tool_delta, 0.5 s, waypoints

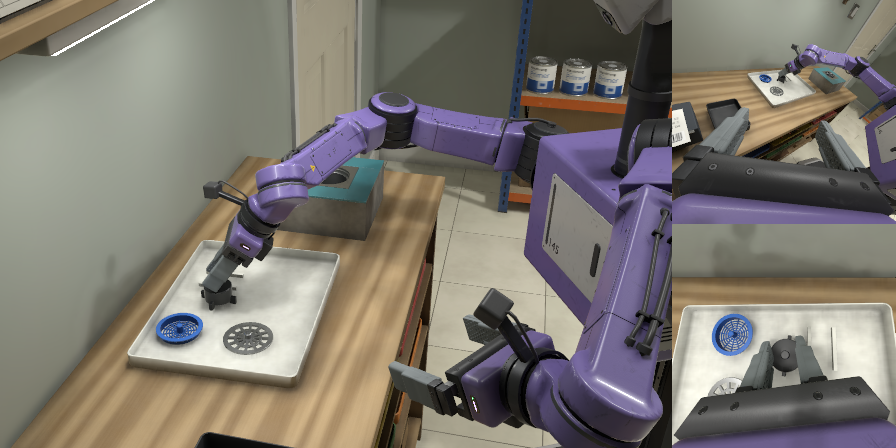R -208 737 1098, -58 81 1, 1 0 100, 33. L 108 520 630, -51 37 78, 80 -13 58, 94. Base. Camera 793, 0 50 87, 100 0 0

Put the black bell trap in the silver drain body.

R503500495500500500467 L500500500 B500500500
